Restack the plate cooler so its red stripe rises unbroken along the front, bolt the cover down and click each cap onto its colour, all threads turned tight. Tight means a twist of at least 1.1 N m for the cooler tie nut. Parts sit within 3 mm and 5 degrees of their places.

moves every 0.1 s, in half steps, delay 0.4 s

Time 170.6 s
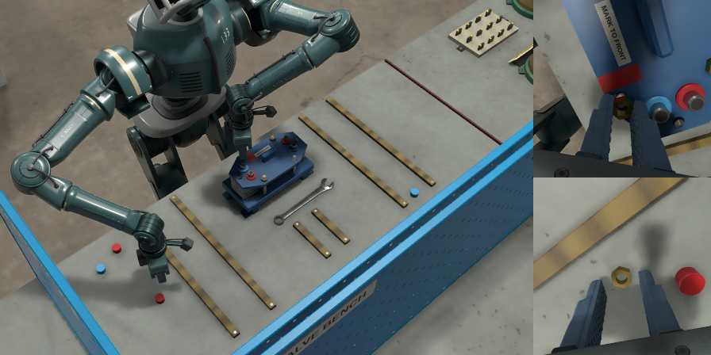C553 R428882463500600499528499404032e362799484 L481853543498600501513501401017e544765569

L501508498500584500500e506508500
L501508498500606500500e506512500
L501508498500610500500e504512498
L500508497500612500500e504512498
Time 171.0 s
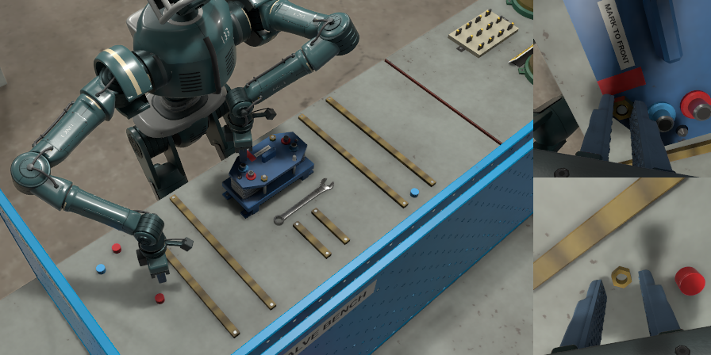C553 R428882463500600499528499404032e362799484 L481855543498600501514501401017e544767568

L500508497500612500500e504512498
L500508497500612500500e506514500
L500508497500612500500e504512498
L500508497500612500500e504512498
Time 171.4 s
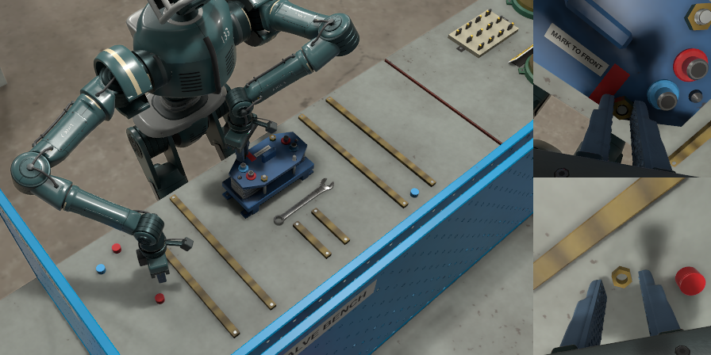C553 R428882463500600499528499404032e362799484 L481855543498600501450500414017e545768568

L500508497500612500500e506510500
L500508497502614501500e501510498
L498508499500614500500
L498508499500612500500
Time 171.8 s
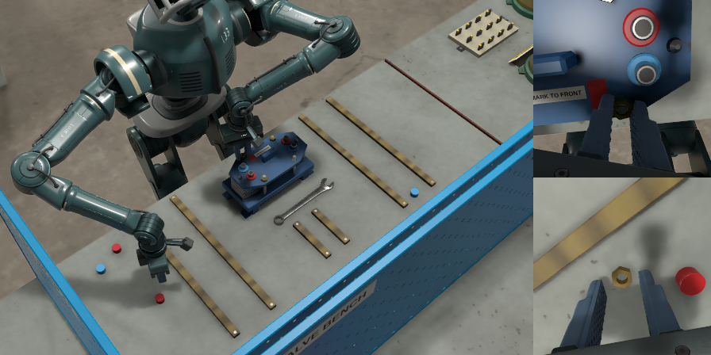C553 R428882463500600499528499404032e362799484 L481856543498600500403498475017e545770568

L498508499500612500500
L498508499500612500500
L498508499500614500500e501506498
L498508499500612500500e500504497
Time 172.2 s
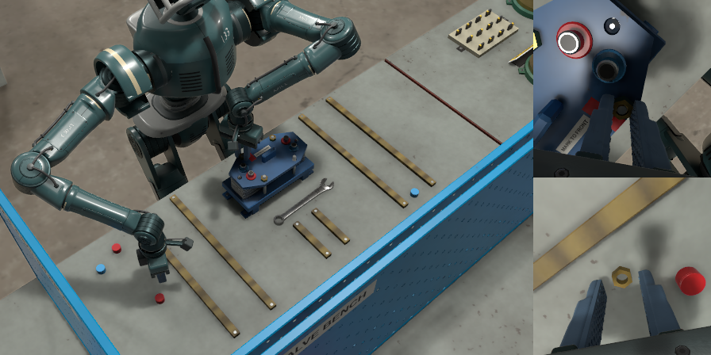C553 R428882463500600499528499404032e362799484 L481856543498600500414498551017e546771568

L498506499500614500500e501506498
L498506499500612500500
L498506499500614500500
L498506499500612500500
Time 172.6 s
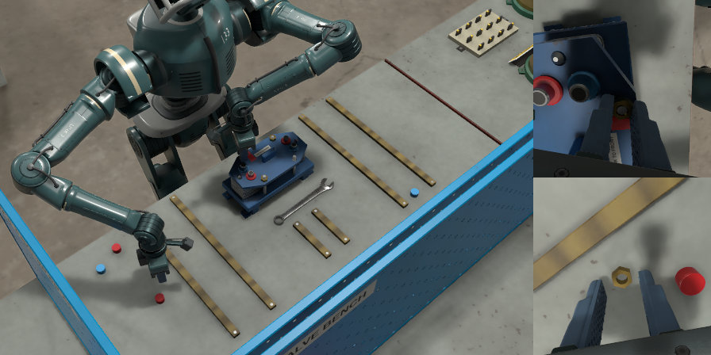C553 R428882463500600499528499404032e362799484 L481856543498600500476499597017e547772568

L500506500500612500500e498502499
L500506500500612500500
L500506500500612500500
L500506500500612500500
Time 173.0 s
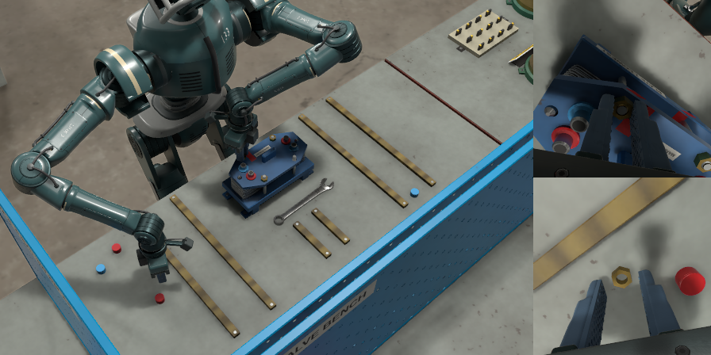C553 R428882463500600499528499404032e362799484 L481856543498600500552501585017e547774568

L500506500500614500500
L500506500500614500500e497504497
L500506500500612500500
L500506500500612500500
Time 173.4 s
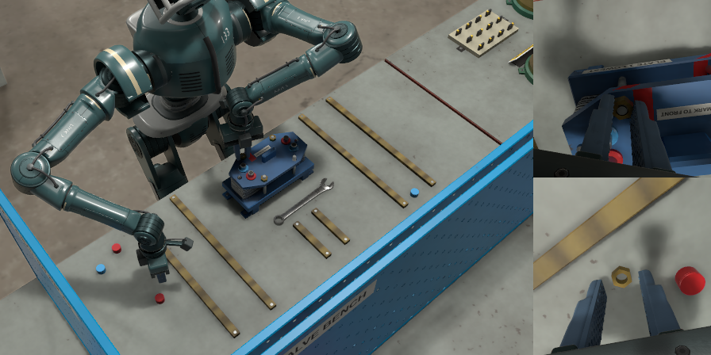C553 R428882463500600499528499404032e362799484 L481856543498600500597502523017e547774569

L500506500500606500500
R500500500 L500506500500570500500
hold
L500506500500506500500
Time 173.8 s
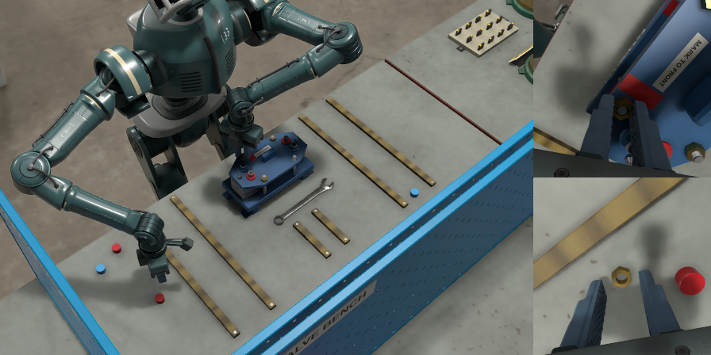C553 R428882463500600499528499404032e362799484 L481856543498600500585502447017e548775569

hold
hold
L500506500500500500510
L500506500500500500503
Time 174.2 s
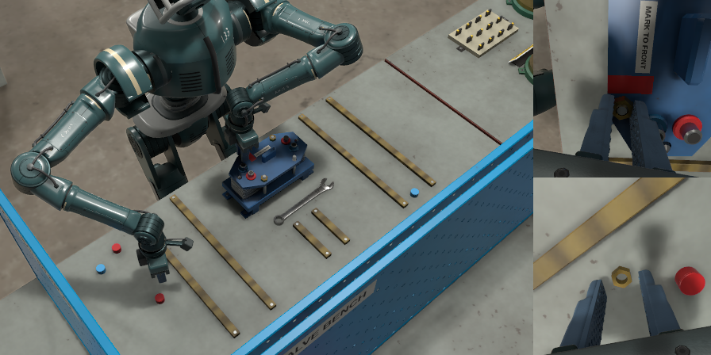C553 R428882463500600499528499404032e362799484 L481856543497600500549502413017e548776569

L498502499
L500494497
L500490500500494500505
L500490500500456500500e499488502
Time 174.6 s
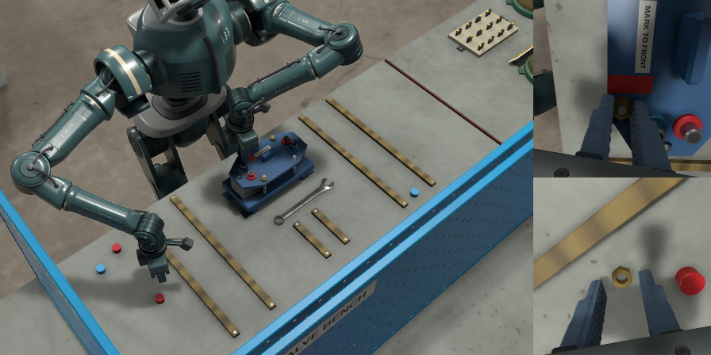C553 R428882463500600499528499404032e362799484 L481856543497600501549502413020e548776569

L500494500500414500500e493486499
L500496500500392500500
L500496500500388500500
L501496498500388500500e497490500
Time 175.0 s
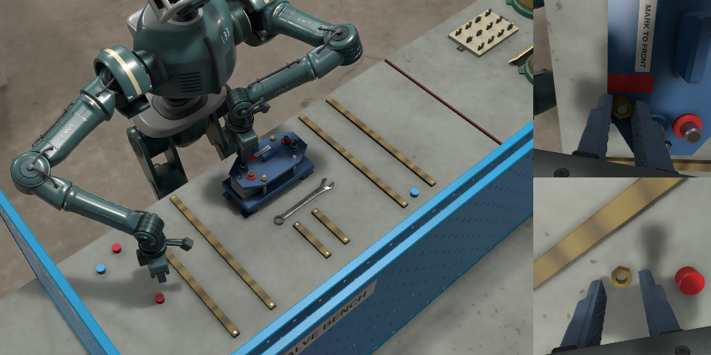C553 R428882463500600499528499404032e362799484 L481855543498600501550502414020e548776569

L501500498500386500500
L500500500500386500500
L499500502500386500500e494492498
L500500500500386500500
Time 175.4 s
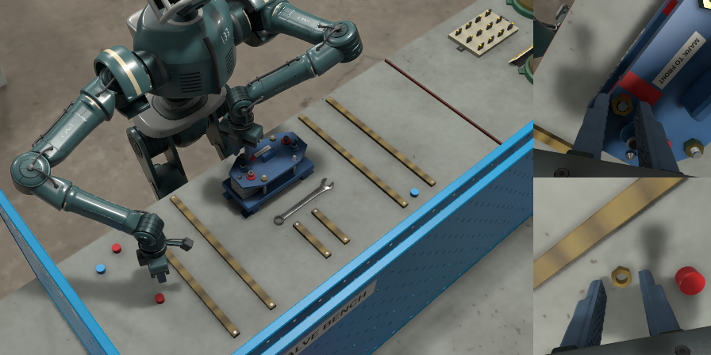C553 R428882463500600499528499404032e362799484 L481854543497600500593502465025e548774569

L500500500500388500500
L500500500500388500500e496492499
L500500500500386500500
L500500500500386500500e496490499
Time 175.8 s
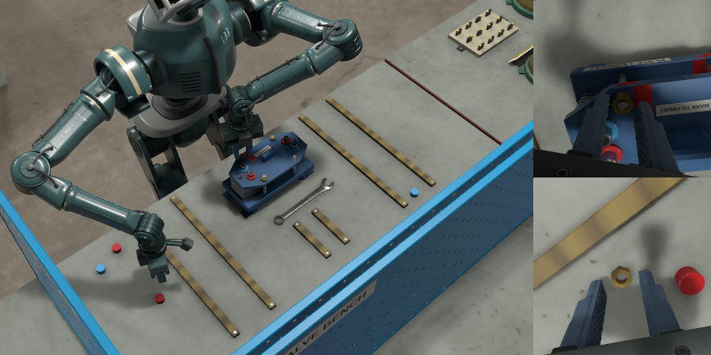C553 R428882463500600499528499404032e362799484 L481854543498600500590502543025e547772569

L500500500500386500500
L500500500500388500500e497486500
L500500500500388500500
L500500500500386500500e494486500
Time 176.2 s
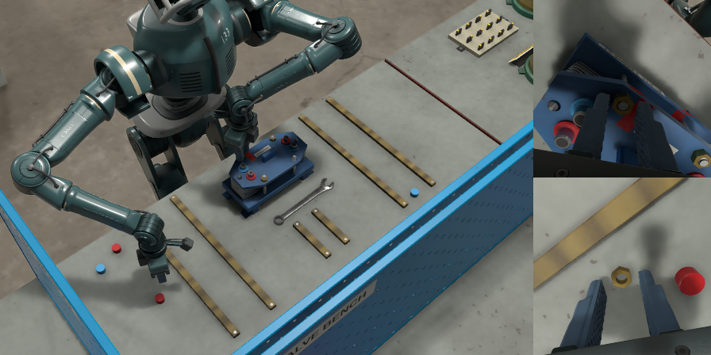C553 R428882463500600499528499404032e362799484 L481854543498600500532500595025e546770569

L500500500500388500500
L500500500500388500500e493486499
L500502500500386500500
L501502498500388500500
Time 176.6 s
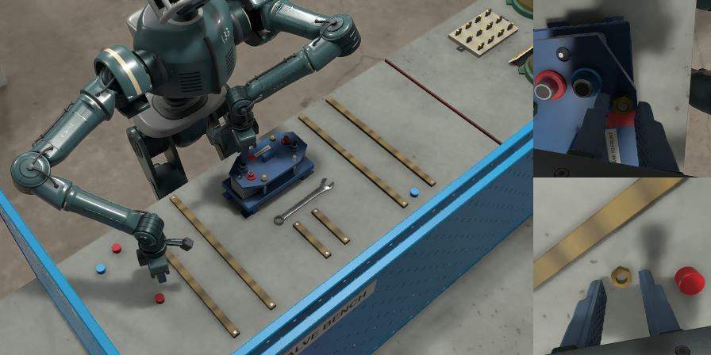C553 R428882463500600499528499404032e362799484 L481854543498600500453499588025e545768568

L500504500499388502500e494488500
L500504500499386502500
L502504501500386500500
L500502500500388500500e491486498
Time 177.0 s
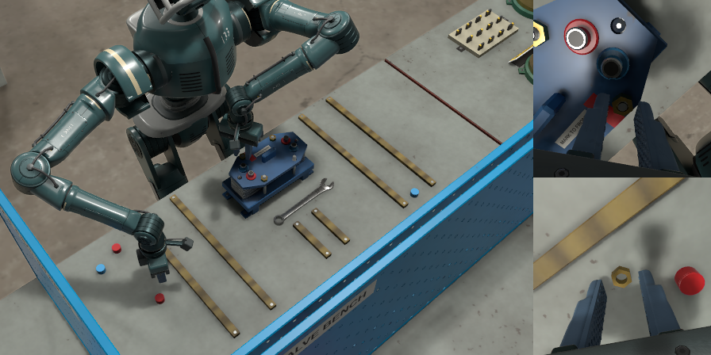C553 R428882463500600499528499404032e362799484 L481854543498600501404498527025e544766568

L500502500500394500494
L500502500500432500500
L501502498500472500500
L501502498
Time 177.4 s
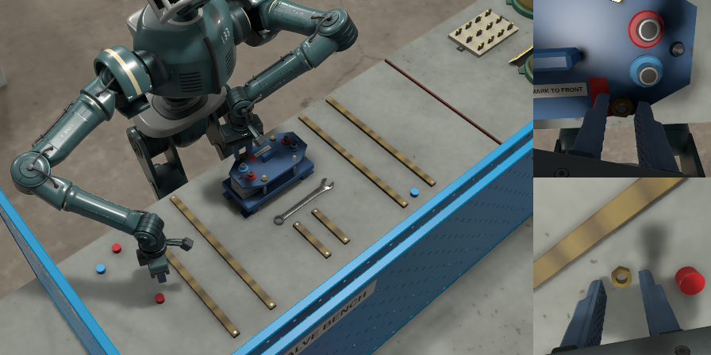C553 R428882463500600499528499404032e362799484 L481855543498600500413498450025e543764568

hold
L500500500500500500481
hold
hold
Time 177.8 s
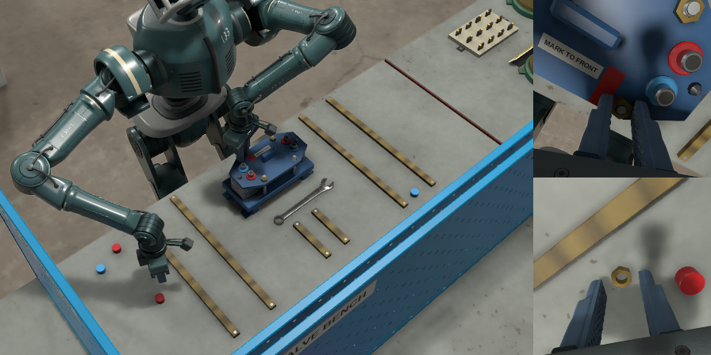C553 R428882463500600499528499404032e362799484 L481855543498600501449499414019e542762568

hold
L498500499500508500500
L498500499500546500500e500502500
L498500499500586500500
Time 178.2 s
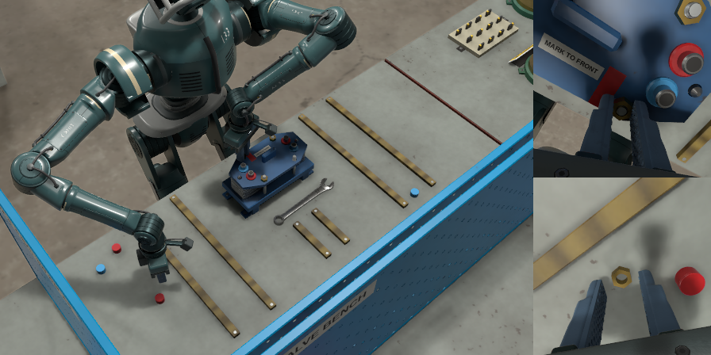C553 R428882463500600499528499404032e362799484 L481856543498600501449500414017e542762568

L500500500500608500500
L499500502500614500500e510512501
L499500502500614500500
L499500502500614500500
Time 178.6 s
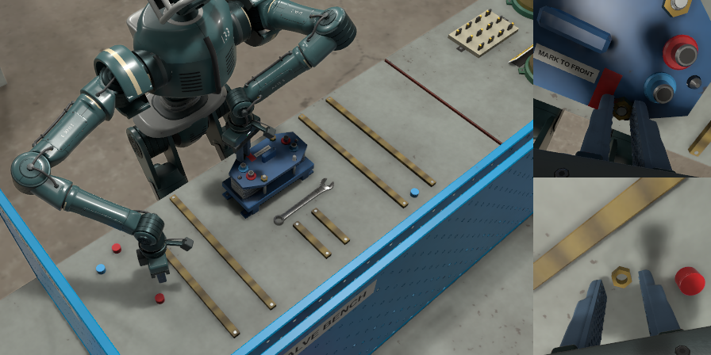C553 R428882463500600499528499404032e362799484 L481856543498600501432499426017e542762568

L502500501500614500500e506510502
L502500501501614498500
L502500501501612498500
L502500501501612498500
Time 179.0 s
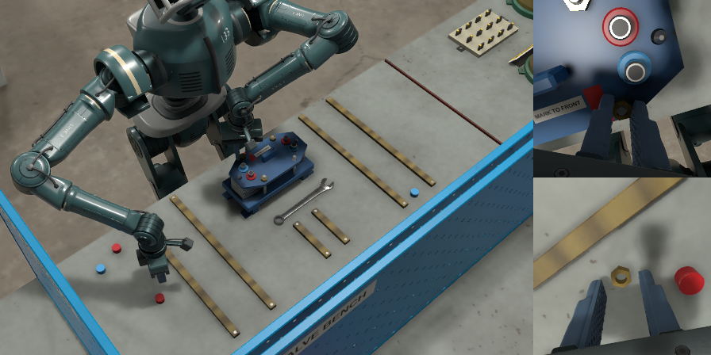C553 R428882463500600499528499404032e362799484 L481856543498600500400498497017e543765568

L503500500500614500500e506506502
L503500500500614500500
L503500500500614497500
L504500498500614497500
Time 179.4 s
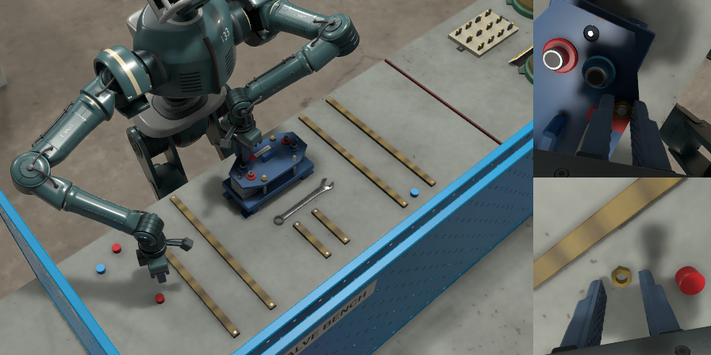C553 R428882463500600499528499404032e362799484 L480856543497600500429498570017e545768568

L504500498498614499500e502504501
L504500498500614500500
L504500498498612499500
L503500497498612499500
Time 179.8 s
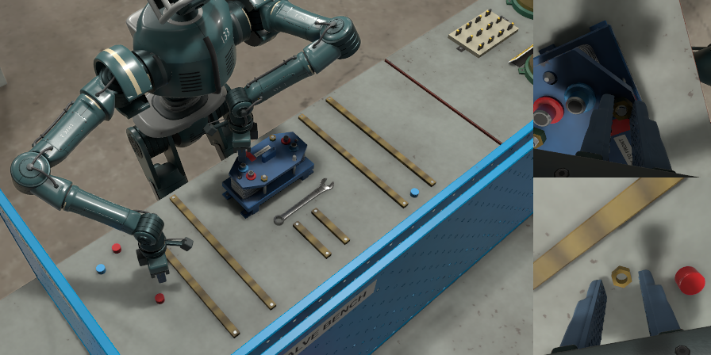C553 R428882463500600499528499404032e362799484 L480856543498600501502499600017e545770568

L503500497498614499500e498502499
L503500497500614500500
L501500496500614500500
L501500496499614502500e502504501
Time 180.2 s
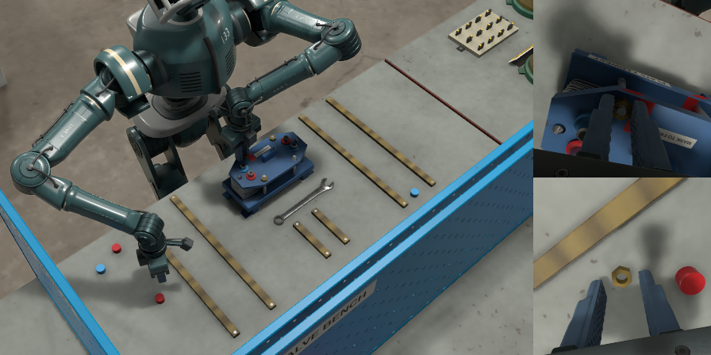C553 R428882463500600499528499404032e362799484 L480856544498600501574501567017e546772568

L501500496499612502500
L500500494497614500500
L498500496499614502500
L498500496499606502500e500502500
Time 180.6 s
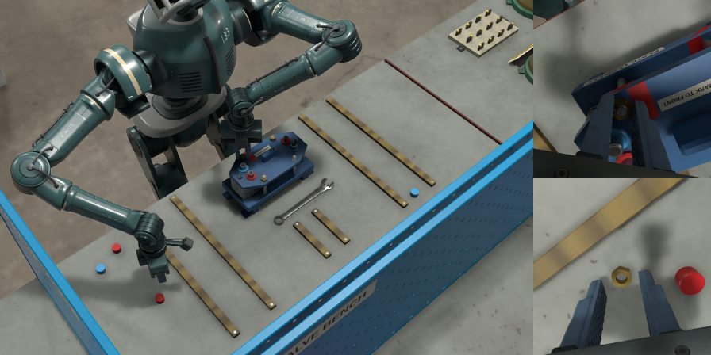C553 R428882463500600499528499404032e362799484 L481856544498600501600502493017e547773568

L498500496499568502500
hold
hold
hold
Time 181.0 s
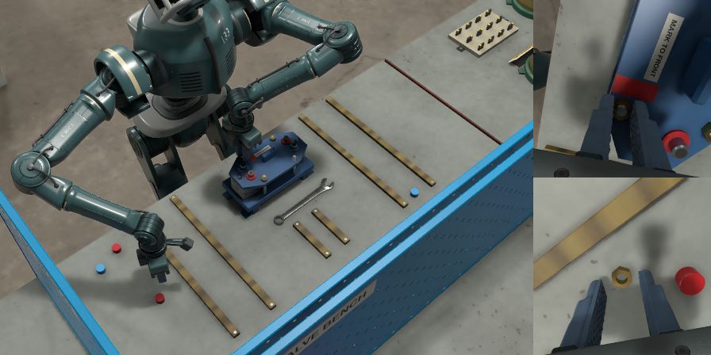C553 R428882463500600499528499404032e362799484 L481856544498600501564502423017e547774568

L497500497500500500510
L497500497499500502503
L497496497
L500492500
L500490500500476500505
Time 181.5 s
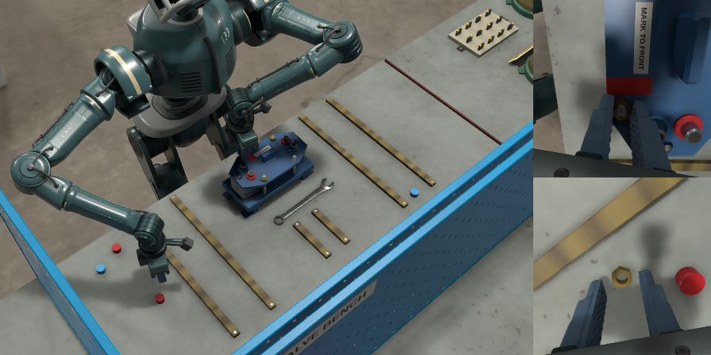C553 R428882463500600499528499404032e362799484 L481856543498600501546502411017e547774569

L502496501500432500500
L502500501500400500500e497492500
L502502501500388500500
L500500500500388500500
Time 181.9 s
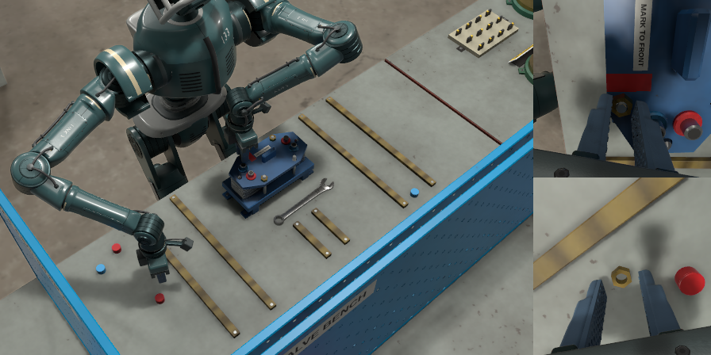C553 R428882463500600499528499404032e362799484 L481855543498600500546502411020e547774569

L500500500500388500500e496492499
L500500500500386500500
L500500500500386500500
L500500500500388500500e496490499
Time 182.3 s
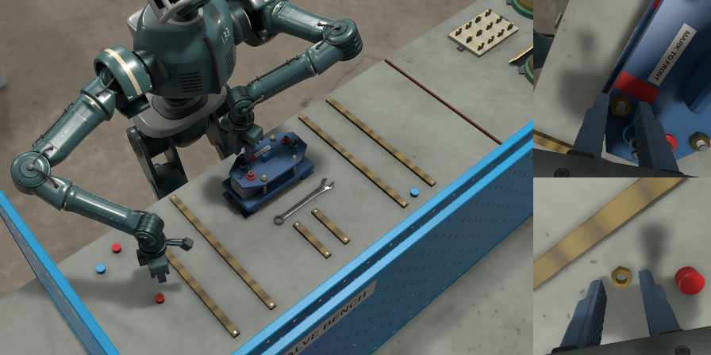C553 R428882463500600499528499404032e362799484 L481854543498600500588502453025e547772569

L502500501500388500500
L500500500500386500500e496488499
L500500500500386500500
L500500500500388500500e493488499
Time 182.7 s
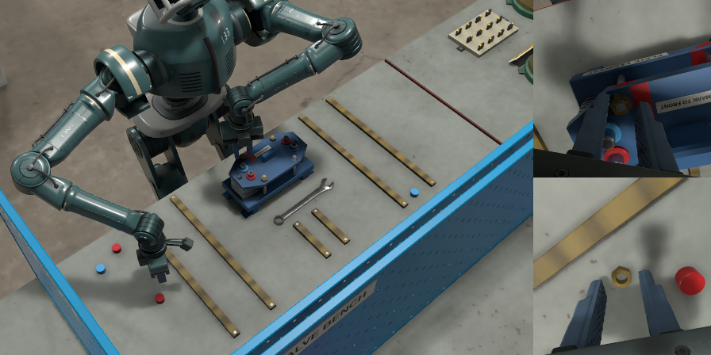C553 R428882463500600499528499404032e362799484 L481855543498600500595502531025e547771569

L500500500500388500500
L500500500500386500500
L500500500500386500500e496488499
L500500500500386500500
